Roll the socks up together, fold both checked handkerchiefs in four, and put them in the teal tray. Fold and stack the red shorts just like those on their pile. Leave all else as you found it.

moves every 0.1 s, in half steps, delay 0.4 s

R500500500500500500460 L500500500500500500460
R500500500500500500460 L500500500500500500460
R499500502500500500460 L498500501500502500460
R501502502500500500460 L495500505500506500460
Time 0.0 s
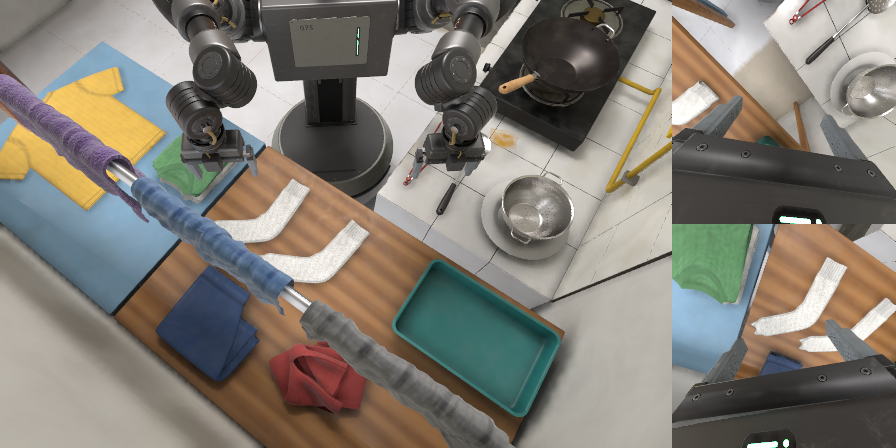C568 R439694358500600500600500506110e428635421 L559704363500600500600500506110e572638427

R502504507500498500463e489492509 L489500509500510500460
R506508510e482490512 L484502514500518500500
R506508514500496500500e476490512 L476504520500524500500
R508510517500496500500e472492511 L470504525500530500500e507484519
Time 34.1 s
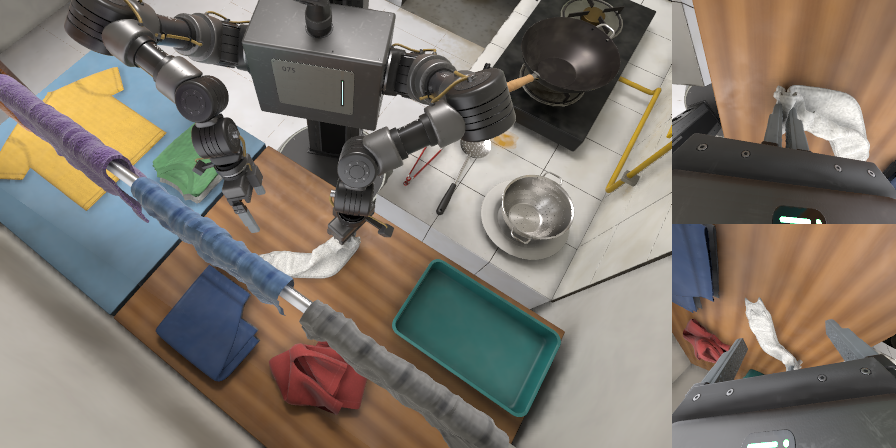C568 R453717346524592468492534594110e390635408 L506734337497600498431497428007e563643364

R510490503482462512500 L495472495499502504500
R510490503482462512500 L495472495499502504500
R508490500483464510500 L496472493497502503500
R508492500483464510500 L496472493
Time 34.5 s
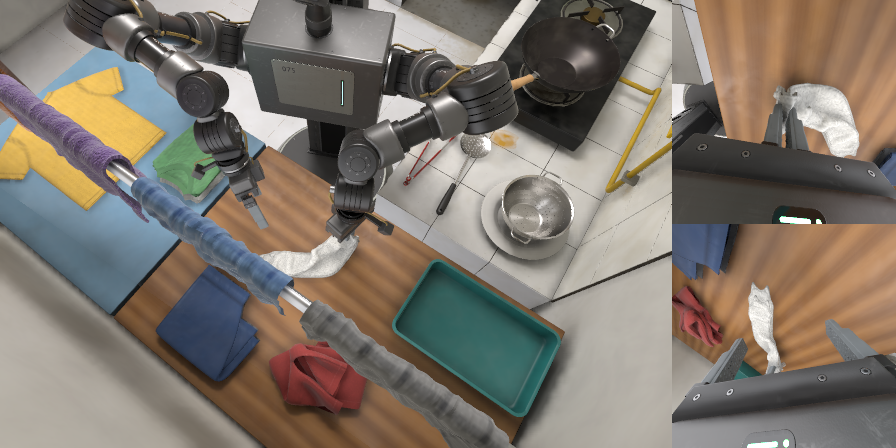C568 R455715346525590464467543584110e391633410 L505729335495600496430494429006e563641366

R508490502482462512500 L495472495498502501500
R510490503482462512500e499492510 L493472494497502503500
R510490503482464512500 L495472495
R510492503482464512500 L495470495497502503500e499484516
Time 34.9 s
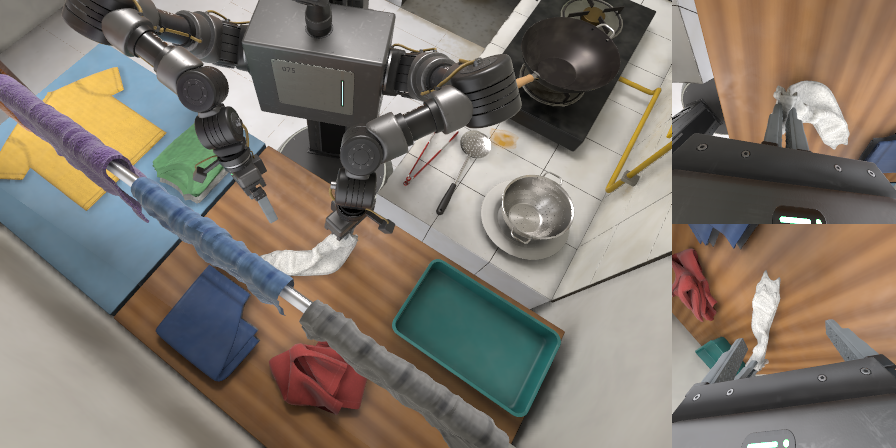C568 R456714346528588460447548570110e390632411 L505724334493600495430492429006e564639367

R510492503484464512500 L495472495
R510490503484464512500 L495472495497502503500
R510490501482464512500 L495472495
R512490501482464513500 L497472495497502503500
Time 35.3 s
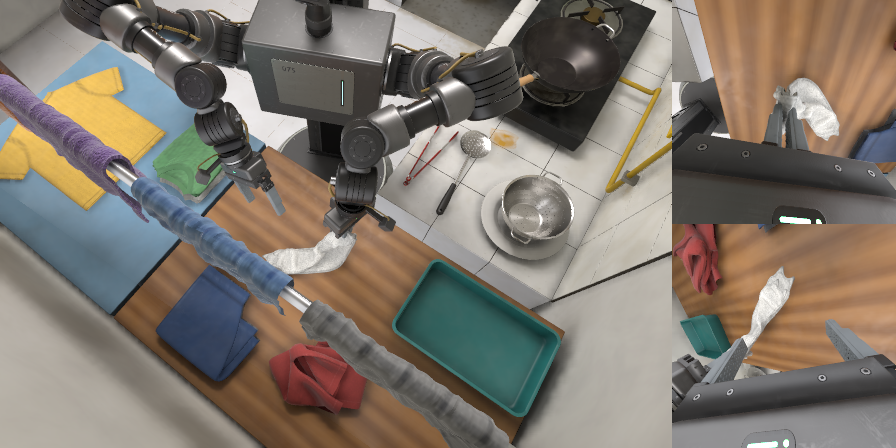C568 R458712347532585457426550544110e389631413 L504718333491599494429489431006e564636370

R510492503479466515500 L497472495497502503500
R510492503479468517500e507490510 L498472493496502505500
R510492503479470517500e511488512 L499470496496502505500
R510492501478470519500e514488510 L501470496496502505500
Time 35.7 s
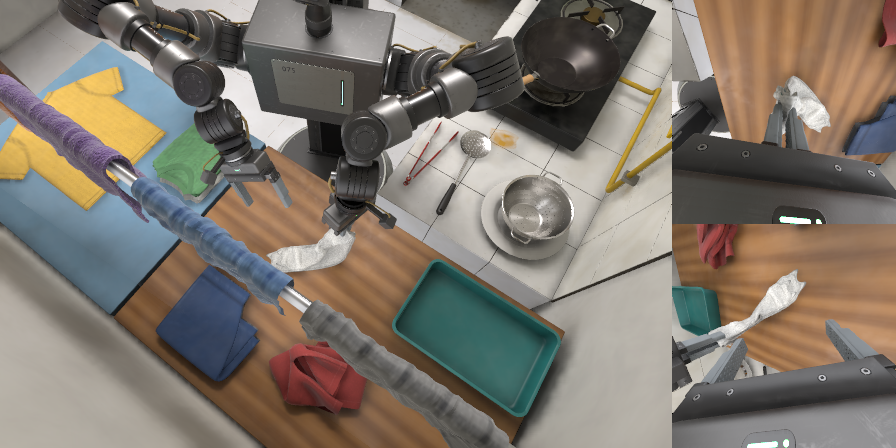C568 R460710347535582456414547519110e388631414 L503712332490599492428487432006e564634373

R510494503478470519500e512488508 L501472496496502505500
R510494503478470521500 L500472494496502505500
R510494503478470521500 L500472494495502505500
R512494501478470521500 L501470496495502505500
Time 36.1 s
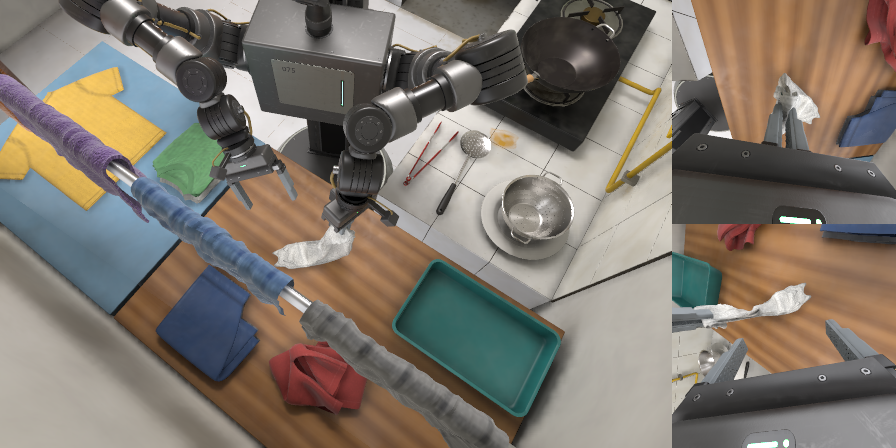C568 R462708347536580451407537493110e390629416 L502707331486599490428483433006e565632375

R512494501478470519500 L501470496
R512494503478470519500 L499470496496502505500
R510492503476470518500 L499472496496502505500
R510492501476470520500 L501472496495502505500
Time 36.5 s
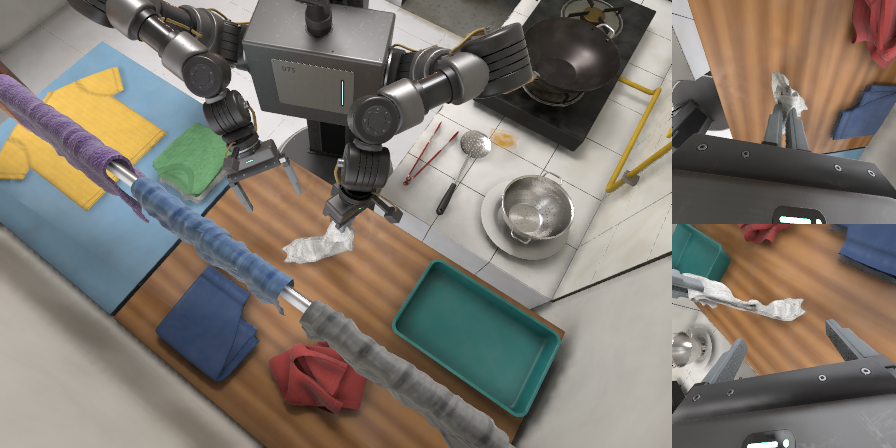C568 R464707348535577447407521469110e392627417 L502701330483598487428479434006e567631377

R512492501478470521500 L501472496495502505500
R512494503478470521500e509494507 L499470496
R512494503478470519500 L499470496496502505500
R512492503476470518500 L499470496496502505500
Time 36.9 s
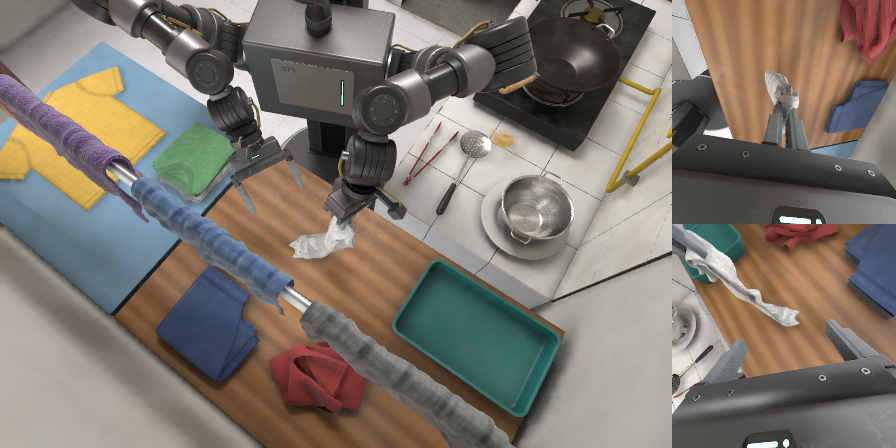C568 R466706348537573442414503449110e393627418 L503695329480597485427475436006e569630379

R512492503478470519500 L501472496496502505500e510502501
R512494503478470521500 L502472494495500505500
R512494501478470521500 L502472494495500505500
R512494501478470519500 L499470496496502505500
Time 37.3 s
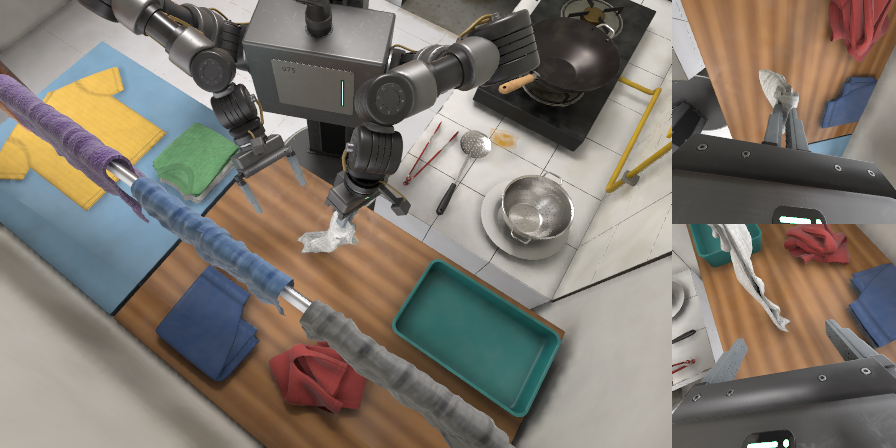C568 R469704349539569439427483434110e394626419 L502690328477596483427471438006e570629381

R512492503476470518500 L499470498496502505500
R512492503478472519500e499498502 L499472496496502505500
R513492504478472521500 L501470496495502505500
R515492504477472523500 L505470497495502505500
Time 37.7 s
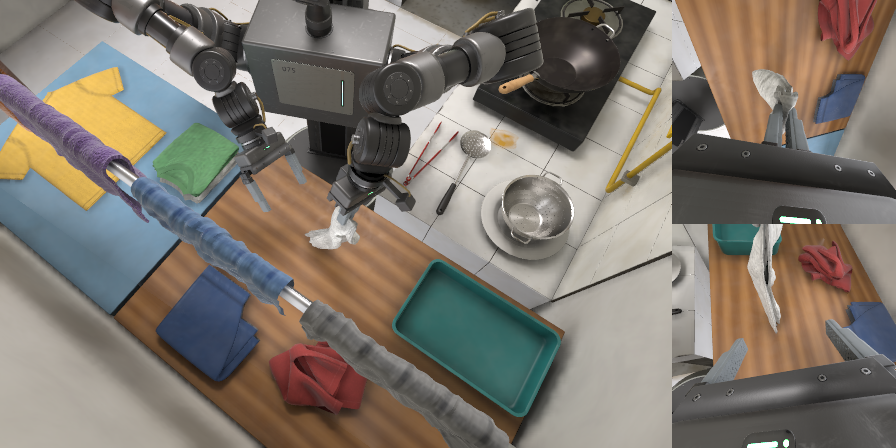C568 R471703349542566437443465425110e394626419 L503685327474595480428467439006e571629382

R516494502476474524500 L506470500495502505500
R515494500476476524500 L507470498496502505500
R516494501476476524500 L507470498496502505500
R516492501476476526500 L507470498496500505500
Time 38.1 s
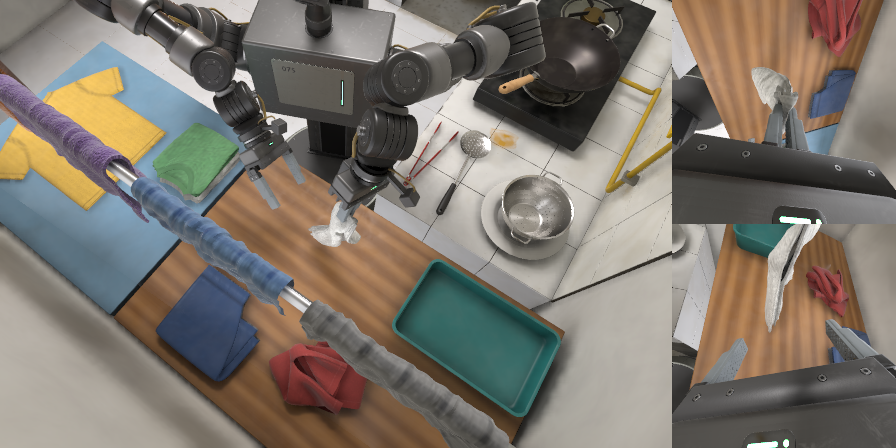C568 R474702350546562436467445423110e394626418 L503678326470593478429463441006e572627384

R516492501474478526500e524490505 L506470500495500505500
R516492501474478526500e525490507 L508470500495502505500e507500504
R516494502476478526500e522492504 L508470500495502505500e508502500
R516494501476476526500e518494501 L509470498496500505500
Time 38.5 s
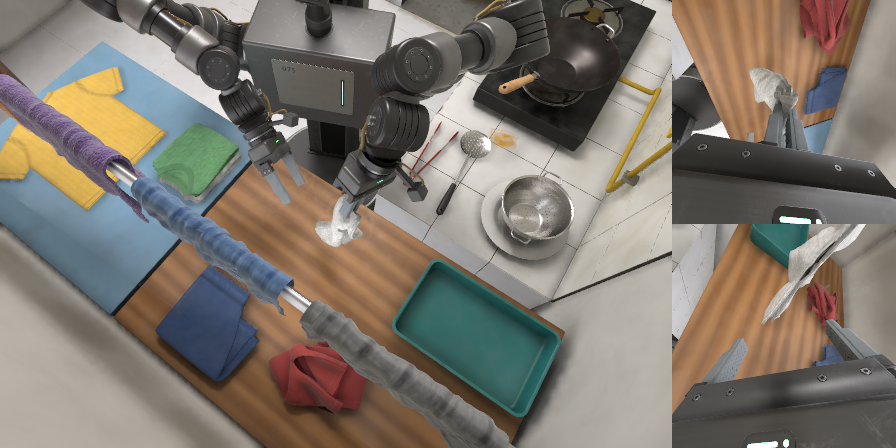C568 R477700350547559434491429430110e397625418 L504673326467591476429459442006e574626386

R516494501476476524500 L506470500496500505500
R516492501476478524500 L506468500495502505500
R518492503476478526500 L506470500495502505500
R518492503476478526500 L508470500
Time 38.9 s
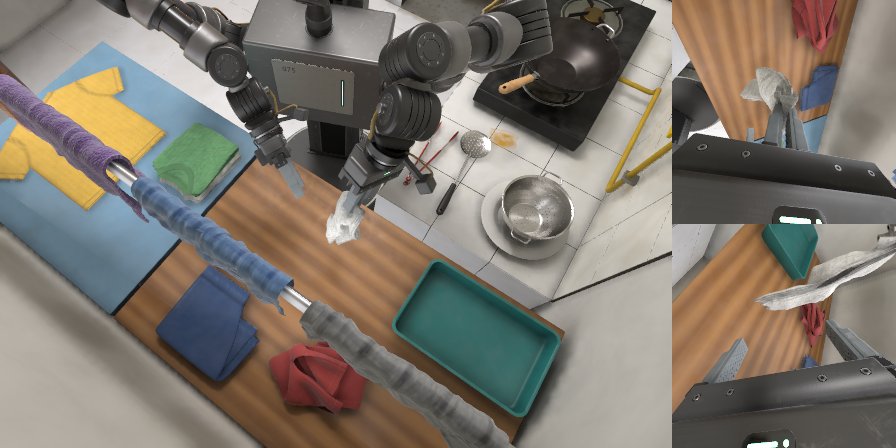C568 R480699350546556431515419444110e401623419 L506667326464589473430455444006e575626387

R518494501476476526500 L509470498496502505500
R516494501476476526500 L506470500495502505500
R516492501476478524500 L506470500495502505500
R518492503476478524500 L508470500495500505500
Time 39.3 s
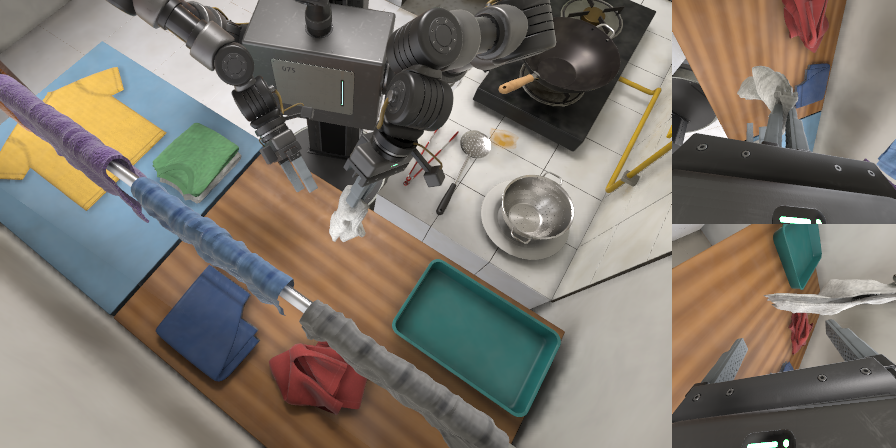C568 R483698350547553430534416459110e403623419 L507662326461588471431452446006e576625389

R518492503476476526500e514496502 L508470500496500505500
R516494501476478526500 L506470500496500505500
R516494501476478524500 L507470498495502505500
R514494502480482519500 L506476500
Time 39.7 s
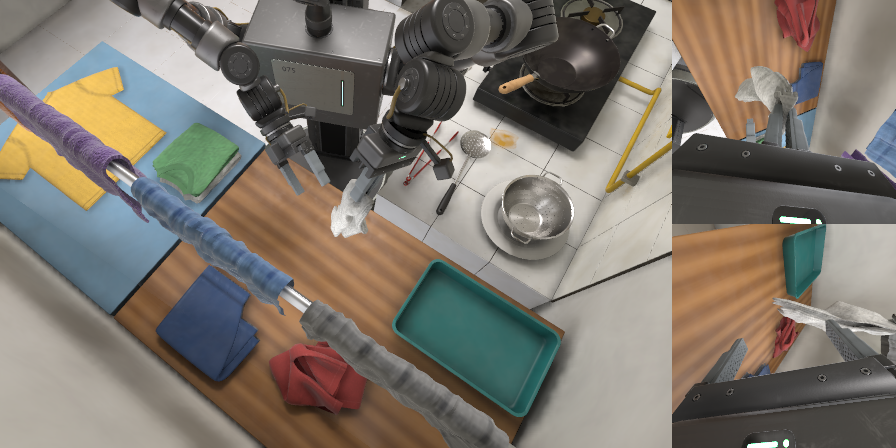C568 R487696350550550429556419482110e406622418 L509655326458585469432448449006e577624391

R510496503485486515500 L504482499497502503500
R506498502491492510500 L502488501
R504500501496496505500
hold
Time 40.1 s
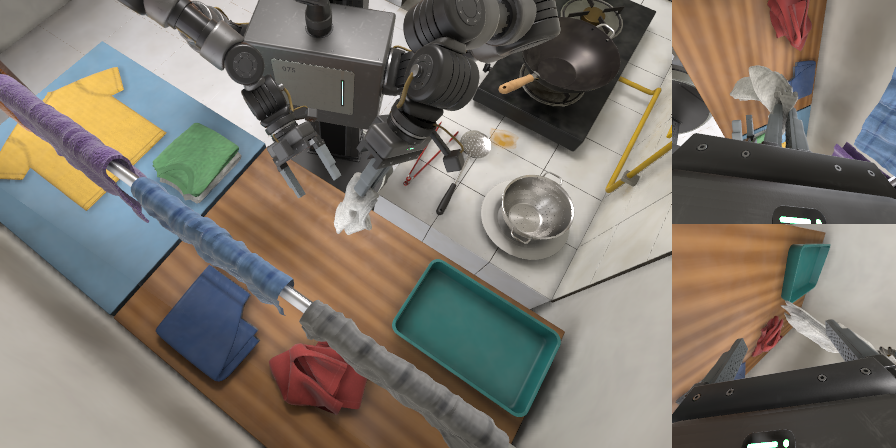C568 R490695350552548429570429503110e408622418 L510649326455583467433444451006e578623393

hold
hold
hold
hold
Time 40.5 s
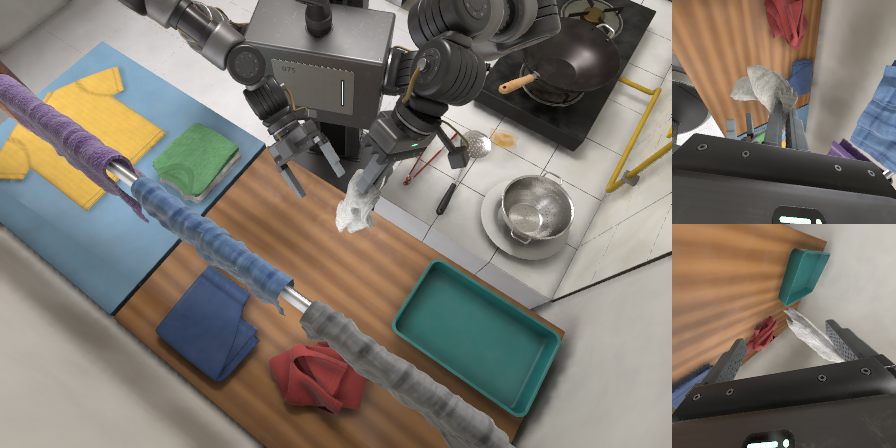C568 R491695351552547429573432509110e409622418 L510648326454582467434443451006e578623394

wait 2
R501498498
R503498497498500501500
R508494494496504505500
R515492490495508509500e541492508
R524486482494512513500e557492504
R530484473493516517500e569496497
R534486468491516516500e575500492
